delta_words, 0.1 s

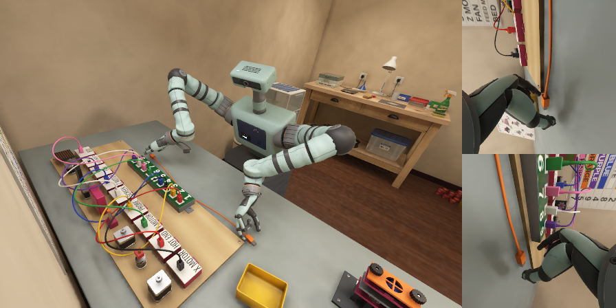R -302 526 831, -50 71 50, -73 -4 -68, 33, tips 13 8 105, 13 70 105, 5 36 63. L 129 547 441, 44 71 -55, 76 4 65, 32, tips 12 -8 104, 12 -70 106, 5 -37 62. Base. Camera 565, 6 51 86, 99 -12 0

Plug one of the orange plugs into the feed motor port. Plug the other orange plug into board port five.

R right 1 down 3 tipaway 0 close 2t500503500i500497500m500500500 L right 0 close 2t500497500i500502500m500500499 B500500500
